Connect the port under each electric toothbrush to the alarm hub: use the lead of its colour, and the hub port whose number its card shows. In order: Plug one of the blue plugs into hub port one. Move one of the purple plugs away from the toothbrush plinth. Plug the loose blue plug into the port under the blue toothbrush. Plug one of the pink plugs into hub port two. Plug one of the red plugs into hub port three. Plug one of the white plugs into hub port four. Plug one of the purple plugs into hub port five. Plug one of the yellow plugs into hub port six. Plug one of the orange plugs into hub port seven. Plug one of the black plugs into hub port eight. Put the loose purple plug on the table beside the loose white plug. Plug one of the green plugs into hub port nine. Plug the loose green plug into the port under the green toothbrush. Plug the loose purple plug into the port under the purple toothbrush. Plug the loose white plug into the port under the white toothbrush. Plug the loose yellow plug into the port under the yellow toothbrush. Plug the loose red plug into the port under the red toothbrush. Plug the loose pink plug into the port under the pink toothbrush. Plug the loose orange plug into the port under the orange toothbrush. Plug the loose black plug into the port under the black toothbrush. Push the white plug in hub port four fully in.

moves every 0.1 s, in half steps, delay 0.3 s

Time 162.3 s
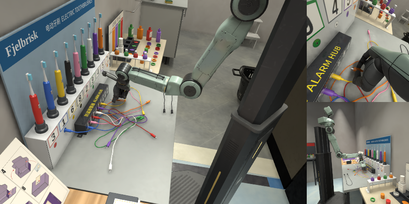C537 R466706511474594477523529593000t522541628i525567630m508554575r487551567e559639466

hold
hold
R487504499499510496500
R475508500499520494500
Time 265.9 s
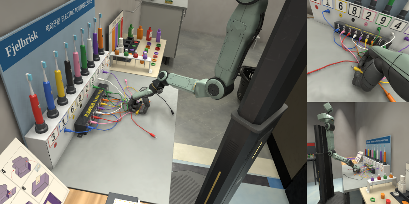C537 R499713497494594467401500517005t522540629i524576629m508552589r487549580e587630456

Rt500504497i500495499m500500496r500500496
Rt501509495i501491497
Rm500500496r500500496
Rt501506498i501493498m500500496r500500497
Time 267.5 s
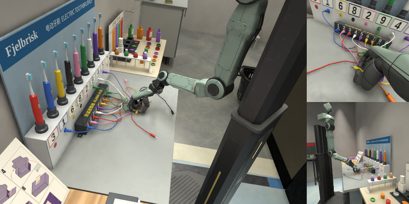C537 R499713497494594467401500517000t523546627i524571629m508554576r487551568e587630456

R500492498502500491500
R494482493503506489500
R492474485503514489500t501505498i501495498
R490478474503522489500t501504499
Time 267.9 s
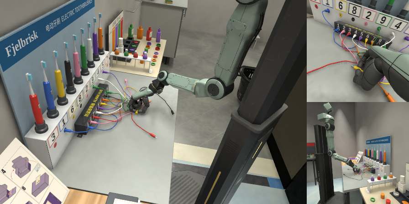C537 R499713497495594467401501517000t523546627i524571629m508554576r487552568e587630456

R487486464503528489500t501505498i501494498
R487488462502532489500t501507497i501493497
R489492462500532490500t501508496i501492496
R489496462500532492500t501509496i501491496
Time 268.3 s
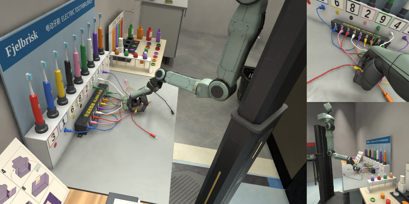C537 R498709493501595470405510530000t522546628i524571630m508554576r487552568e593630452

R488498460500532492500i502491496
R488498460498532492500
R486496460498532492500
R486492458496534493500
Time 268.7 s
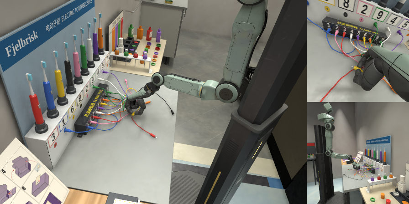C537 R495707484501596471416517552000t522546628i524571630m508554576r487552568e598629452

R483486457496538493500
R483482457496538493500
R476462459495536495500
R468438460495536497500
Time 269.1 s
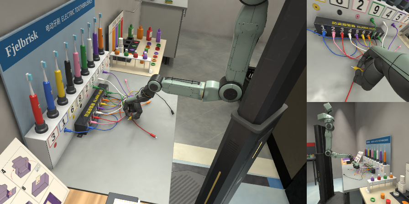C537 R493706476499595470431521569000t522546628i525571630m508554576r487552568e599629453

R459420467496534499500
R450414473496530501500
R438426474496530501500
R423448469494536501500
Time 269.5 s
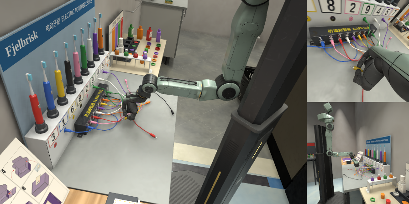C537 R486695466492595468457526587000t522546628i525571630m508554576r487552568e592630457

R409474464494542501500
R400494460494546501500
R402510460494546501500
R415520465497540503500
